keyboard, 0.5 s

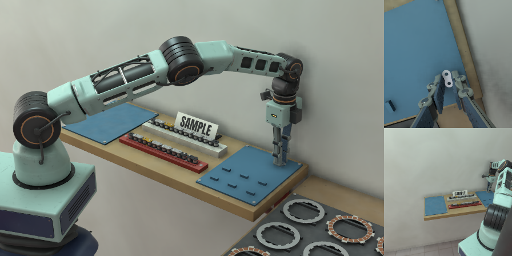R 254 939 1603, 0 100 -1, 66 0 75, 16. Base. Camera 1846, 0 47 89, 100 0 0

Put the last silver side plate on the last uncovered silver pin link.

> a43 r42 w2 x3
